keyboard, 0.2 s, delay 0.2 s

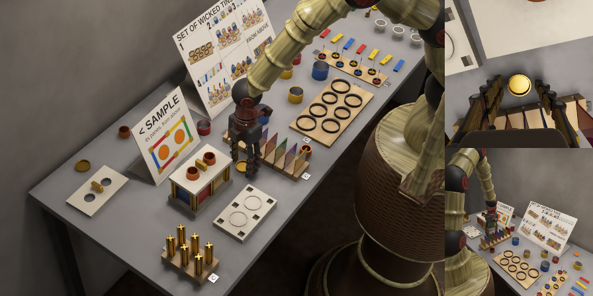R 96 1373 1202, 1 100 0, -66 1 75, 62. Base. Camera 1398, 2 74 68, 100 -2 0

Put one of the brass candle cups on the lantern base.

> x29
